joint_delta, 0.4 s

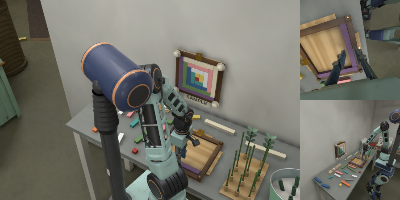R joints -79 21 -55 141 35 31 76, 294 144 69, 1 0 -100, -98 -18 -1, 35. Torso joints 379. Base. Camera -451 -405 1205, 54 53 -65, 68 -73 -3

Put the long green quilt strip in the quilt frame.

R482534586373446568423500 B500500500
